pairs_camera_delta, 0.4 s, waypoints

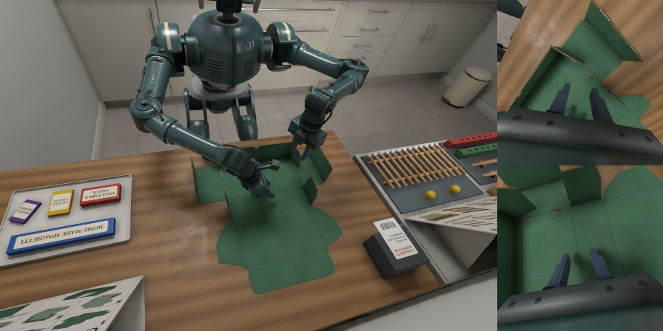R 69 80 818, 49 43 76, 25 76 -60, 38. L 171 -45 821, -10 61 79, 67 62 -40, 38. Base. Camera 712, 10 -63 -77

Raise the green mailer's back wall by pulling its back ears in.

R: position x=-24 y=-53 z=-39 rotation rx=-5.3 ry=-18.4 rz=-15.5 | L: position x=+28 y=+47 z=-30 rotation rx=+4.1 ry=-21.1 rz=-27.5 | base forward=-1 left=+0 turn_left=+0.0
